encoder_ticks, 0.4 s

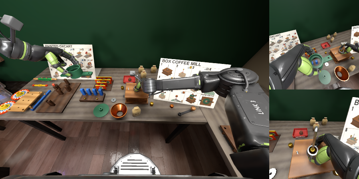R joints 91 26 -107 105 -143 66 -46, 551 -15 100, 23 44 -87, 90 -44 1, 38, tips 15 20 124, 24 73 125, 6 74 125, -10 43 56, -22 42 51. L joints 110 80 -85 111 103 -66 42, 451 286 322, -1 -49 -87, -100 2 0, 52, tips 15 -12 125, 24 -79 125, 6 -79 126, -10 -43 56, -22 -42 51. Torso joints 369. Base. Head 0 47. Camera 103 3 558, 69 0 -73, 0 -100 0
3084,2343,826,3241,422,2797,1523,38,15,20,124,24,73,125,6,74,125,-10,43,56,-22,42,51,3300,2958,1079,3309,3224,1302,2530,52,15,-12,125,24,-79,125,6,-79,126,-10,-43,56,-22,-42,51,369,0,0,2048,2051,2578

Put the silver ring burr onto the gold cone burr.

3124,2369,838,3278,471,2818,1494,40,15,19,124,24,74,125,6,75,125,-11,42,56,-21,41,51,3278,2835,1078,3328,3133,1340,2681,37,18,-42,119,22,-63,122,6,-67,123,-10,-43,56,-21,-42,51,369,0,0,2048,2051,2578
